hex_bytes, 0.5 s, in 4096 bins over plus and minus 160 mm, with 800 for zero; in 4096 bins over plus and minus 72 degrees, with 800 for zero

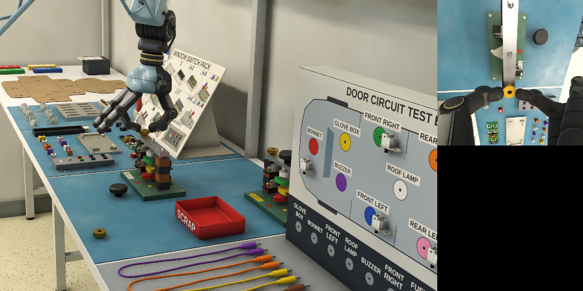R -178 436 1586, -10 99 -4, -92 -10 -38, 20, tips 0 -24 157, 30 120 161, 0 19 160, -30 118 162. Base. Camera 564, 1 28 96, 100 -4 0

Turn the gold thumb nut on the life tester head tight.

7F2801803802767DD7F8E8008227F88007A884A8007C77F28007BC82A800800800
